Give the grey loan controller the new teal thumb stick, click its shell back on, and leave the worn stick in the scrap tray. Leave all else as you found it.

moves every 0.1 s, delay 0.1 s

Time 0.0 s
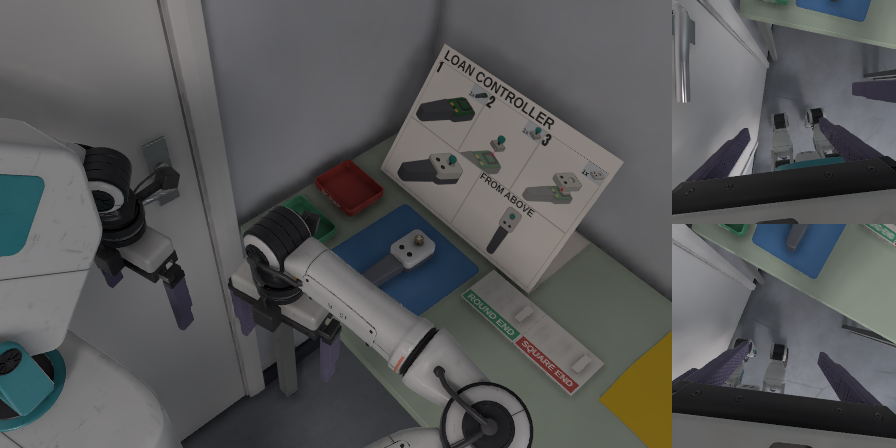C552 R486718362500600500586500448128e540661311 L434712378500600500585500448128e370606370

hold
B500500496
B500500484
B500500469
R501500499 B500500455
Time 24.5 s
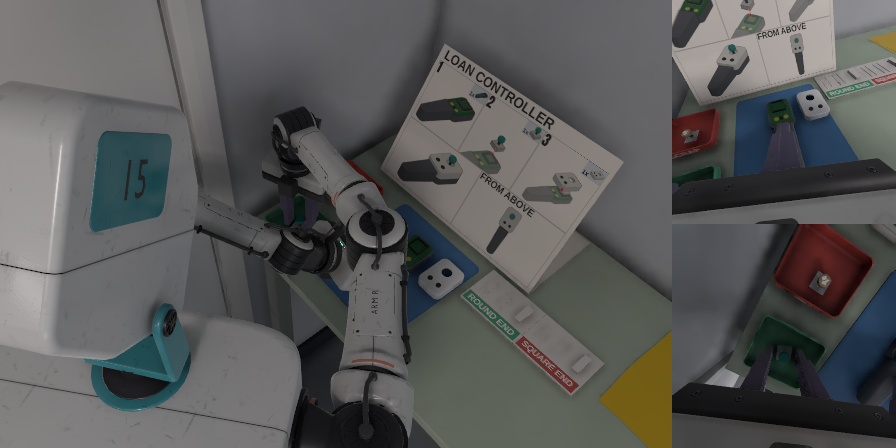C552 R485761455500600500588500452040e517686388 L529755430566563540551501414000e420673403

hold
hold
R501499500
R501494500
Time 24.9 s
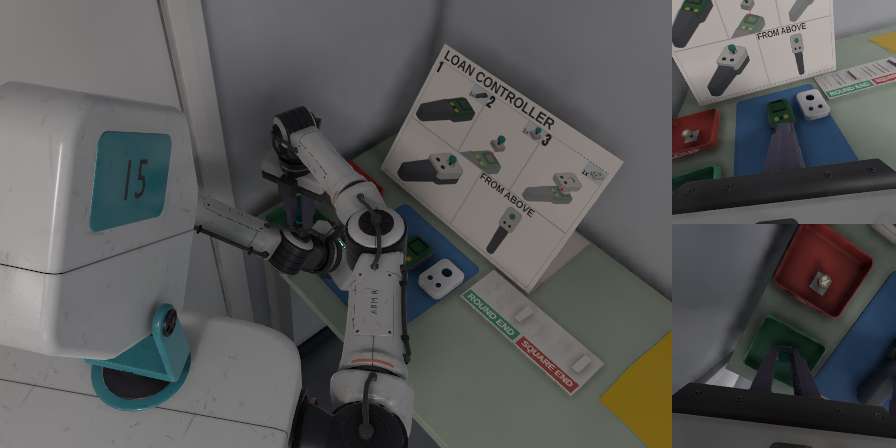C552 R485761456500600500588500452025e517686388 L529755430566563540551501414000e420673403

R501487500
R507482500500503500500
R516481499500505500500
R528484498499506500500
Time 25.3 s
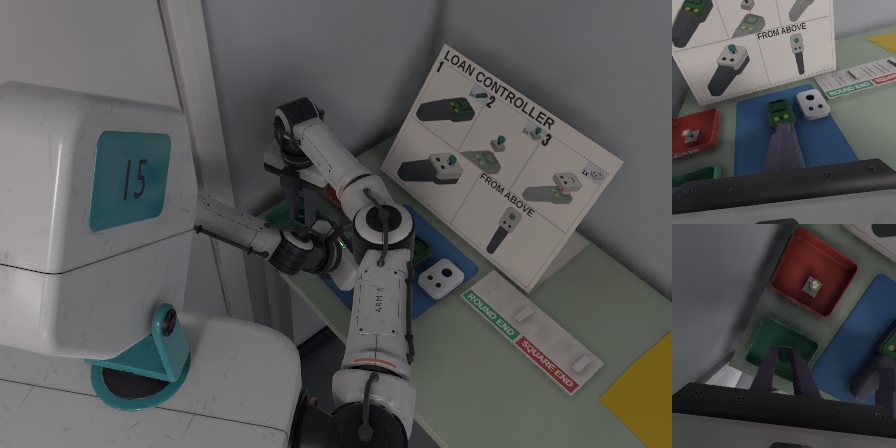C552 R487755455500600501587500450025e520683388 L529755430566563540551501414000e420673403

R539489497499508500500
R544494496500508501500
R545497496500508500500
R545500495499508500500
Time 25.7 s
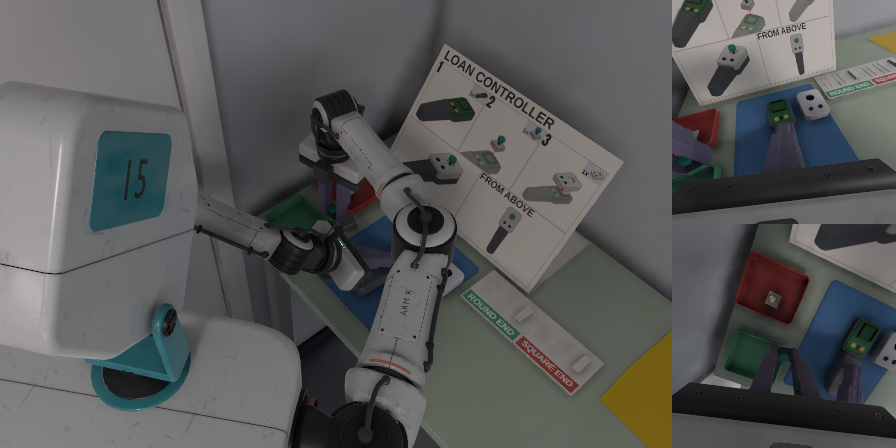C552 R505750454500600501580501440025e533680385 L529755430566563540551501414000e420673403

R544502493499508500500
R544503490499508500500e531497486
R544502488500508500500
R542502485500508500500
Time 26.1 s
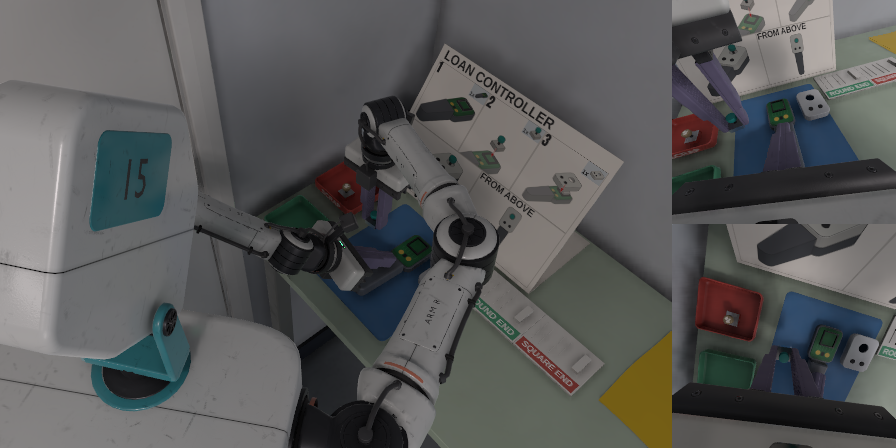C552 R524751450500600500572500431025e546680380 L529754430566563540551501414000e420673403

R540504482499508500500
R534504481499506500500
R526503483499505500500
R515506490
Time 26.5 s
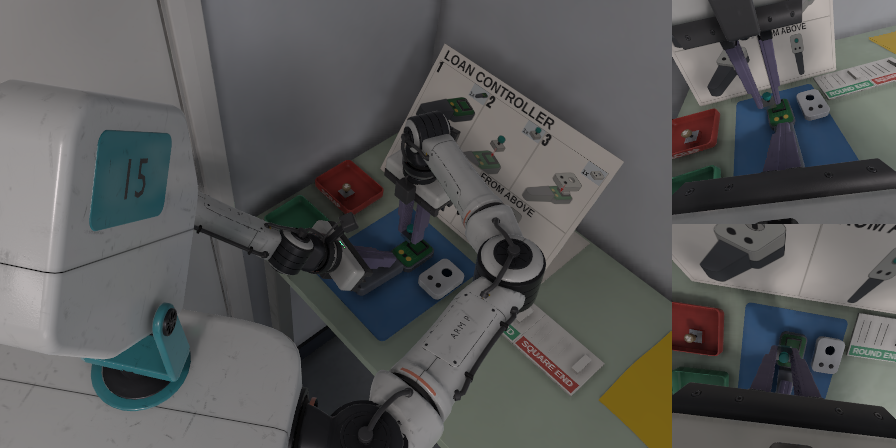C552 R541752442500600500564500423025e560680371 L529755430566563540551501414000e420673403

R506508498
R502507502
hold
R500501501
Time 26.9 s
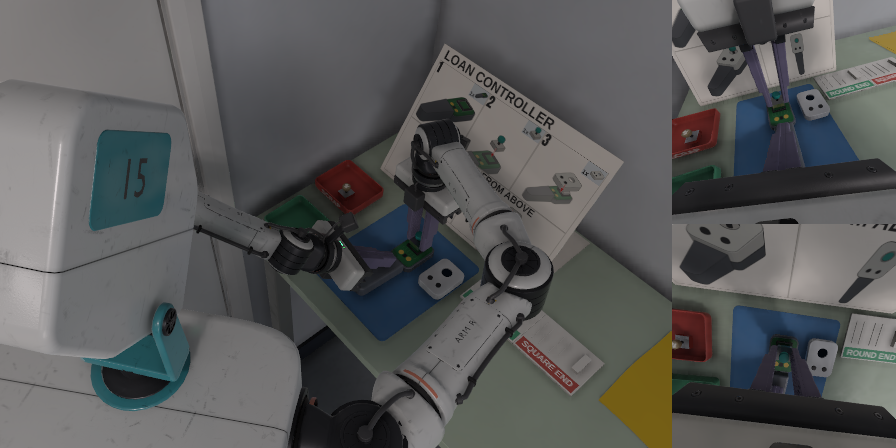C552 R543754441500600499563499422025e562681369 L529755430566563540551501414000e420673403

R500501501501500500500
hold
hold
R500502501
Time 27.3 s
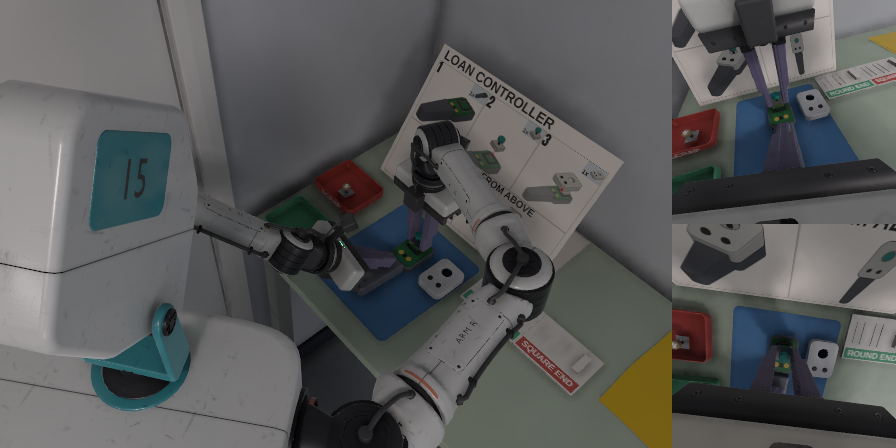C552 R543755441500600500563500422025e563681369 L529755430566563540551501414000e420673403

R500505501
R500507501
R501509501
R501510500
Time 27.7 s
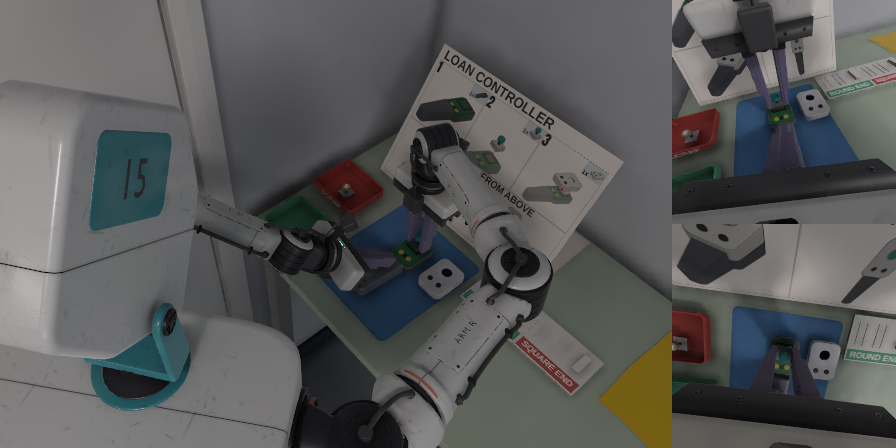C552 R543757442500600500563500422025e562682369 L529755430566563540551501414000e420673403

R500510500
R500509500
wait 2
R500505500
R500502500499500500515
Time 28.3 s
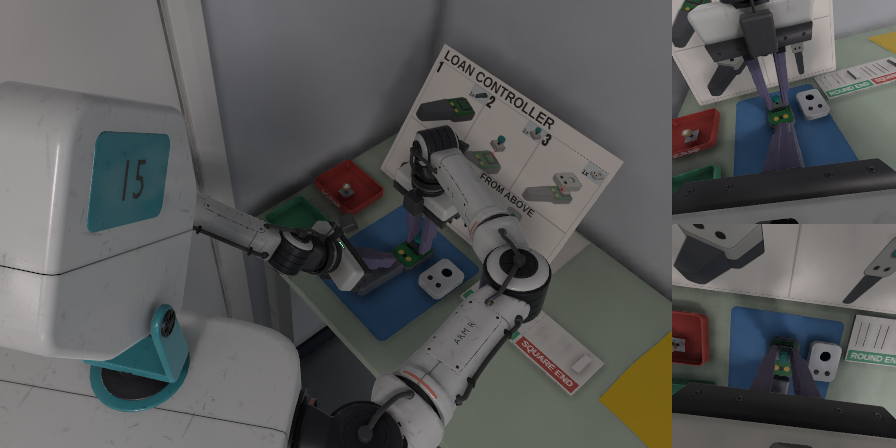C552 R544757442500600500563500422025e562682369 L529755430566563540551501414000e420673403

R500501500
hold
hold
hold
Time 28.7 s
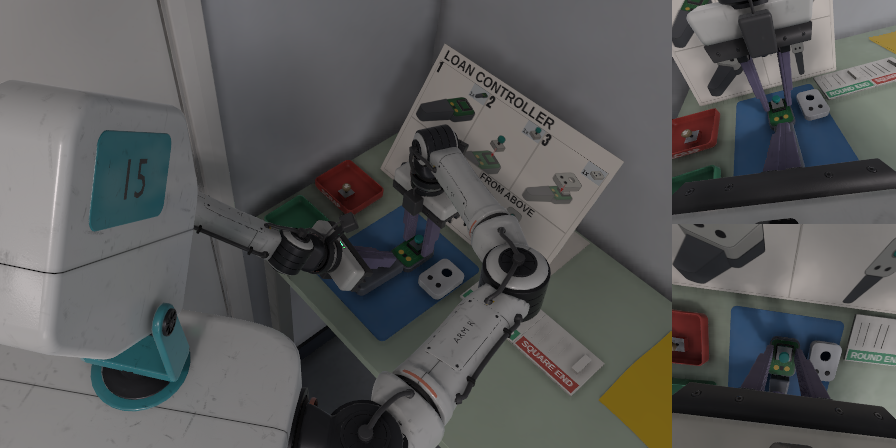C552 R543758441500600500563500422040e562682369 L529755430566563540551501414000e420673403

hold
R501499501500500500510
R501494501
R500488501500500500518
R500484500
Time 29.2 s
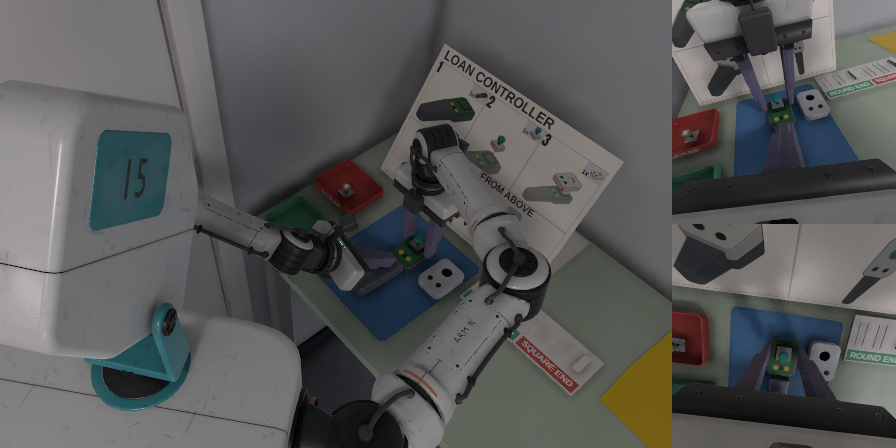C552 R544756442500600500563500422050e562682369 L529755430566563540551501414000e420673403

R501484498
R507488490
R513495480
R517500471
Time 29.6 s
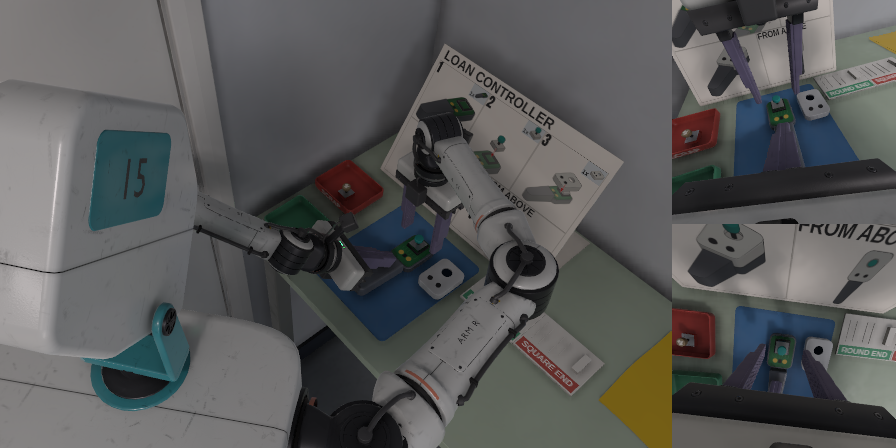C552 R545750440501600500563500422068e564679367 L529755430566563540551501414000e420673403

R517503467
R512507469
R506511476
R504513488
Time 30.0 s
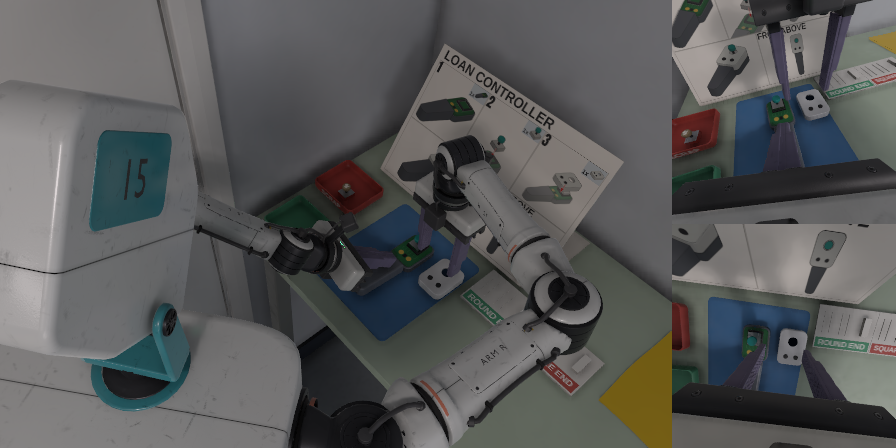C552 R551751426501600500563500422068e575679355 L529755430566563540551501414000e420673403

R504513498
R502509502
hold
hold
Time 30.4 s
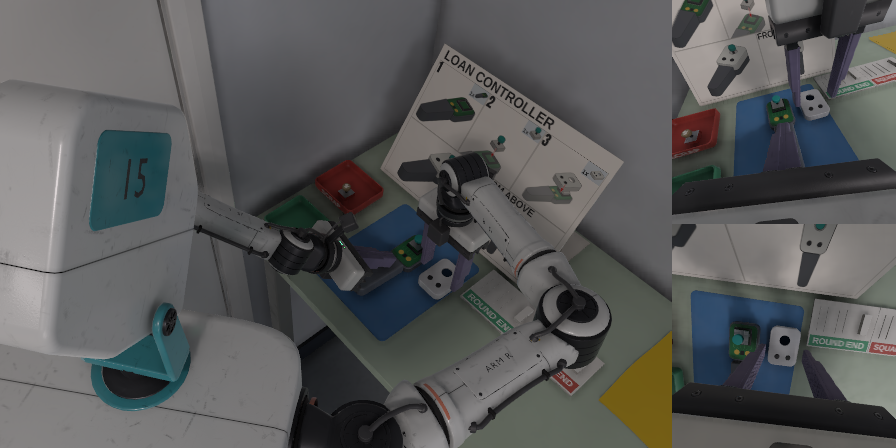C552 R553755423500600500563500422068e576681353 L529755430566563540551501414000e420673403

hold
R502511502
R504520503
R503517502
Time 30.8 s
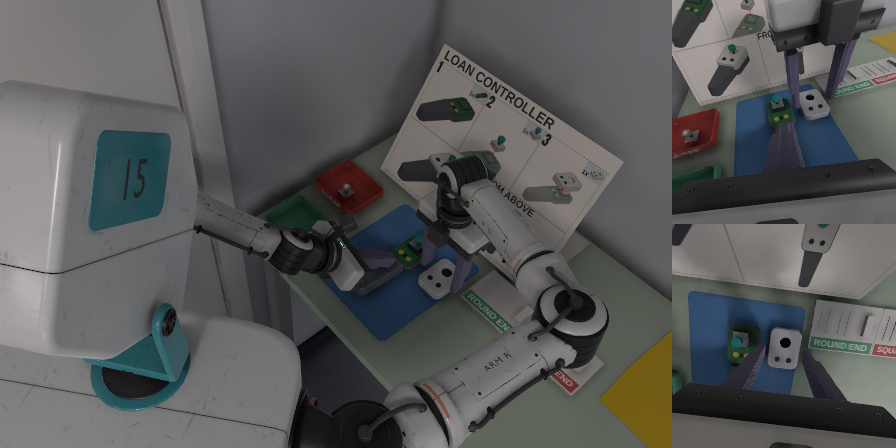C552 R553759424500600500563499422068e576682353 L529755430566563540551501414000e420673403

R501509502e499500502
hold
R500501501
R500501500
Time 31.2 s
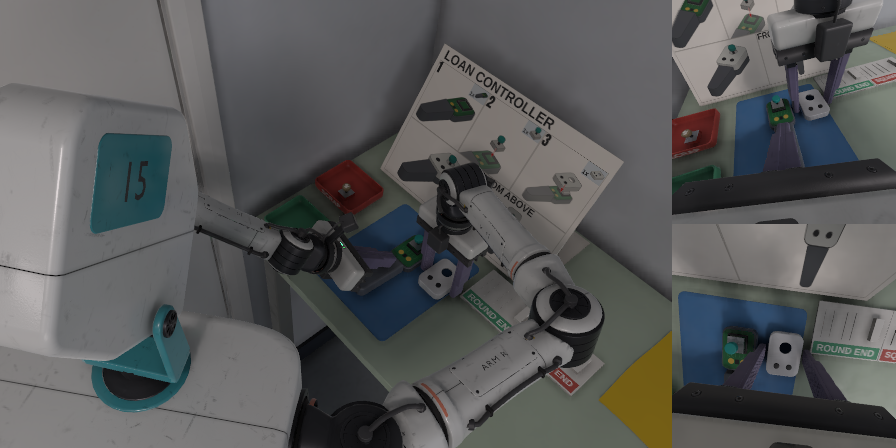C552 R554762424500600500563500422068e576683354 L529755430566563540551501414000e420673403

R500501500500500500460
R501501500500500500460
R501501500500499500460
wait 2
R500500500500501500490
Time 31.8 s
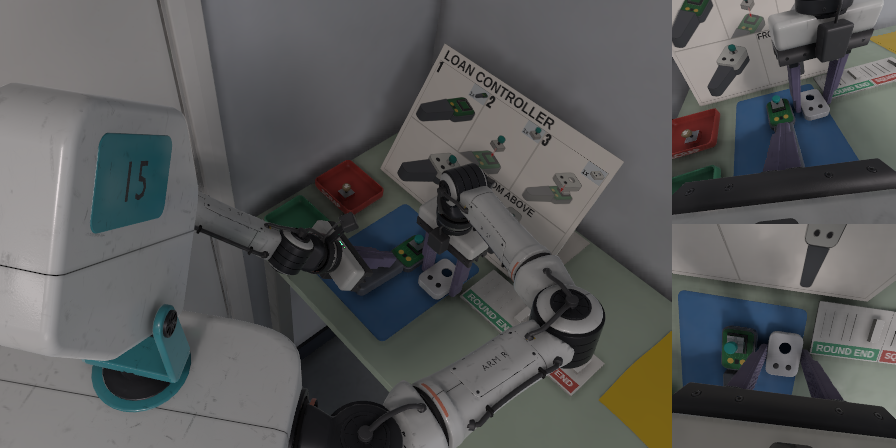C552 R554762424500600500564500423058e576683354 L529754430566563540551501414000e420673403

R500499500500501500490
R500493501500500500490
R500485501
R500479500
